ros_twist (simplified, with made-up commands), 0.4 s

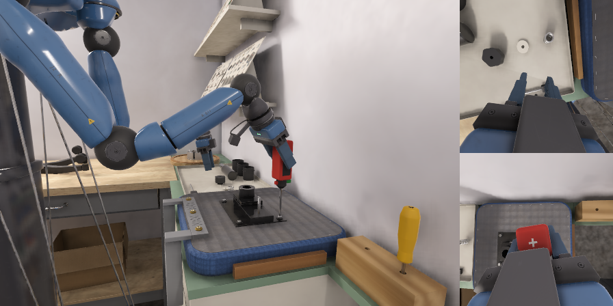R 659 -42 226, 51 22 -83, 40 -92 1, 46. L 436 358 118, 21 -4 -98, -20 -98 0, 39. Base. Camera 491 -733 368, 3 98 -17, 100 -3 1

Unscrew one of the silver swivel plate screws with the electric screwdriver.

right_twist: {linear: {x: 0.000, y: 0.000, z: 0.000}, angular: {x: 0.00, y: 0.00, z: 0.00}}
right_gripper: {position: 0.036}
left_twist: {linear: {x: 0.000, y: 0.000, z: 0.000}, angular: {x: 0.00, y: 0.00, z: 0.00}}
left_gripper: {position: 0.039}
cmd_vel: {linear: {x: 0.000, y: 0.000}, angular: {z: 0.000}}
